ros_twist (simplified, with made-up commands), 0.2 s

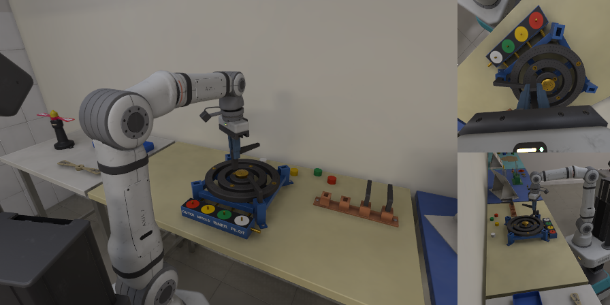R 426 -158 194, 1 -3 -100, 78 62 -1, 12. Base. Camera -313 -282 560, 88 17 -43, 17 -98 -4

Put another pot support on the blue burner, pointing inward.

twist: {linear: {x: -0.009, y: 0.272, z: -0.008}, angular: {x: -0.03, y: 0.00, z: -0.46}}
gripper: {position: 0.000}
cmd_vel: {linear: {x: 0.000, y: 0.000}, angular: {z: 0.00}}
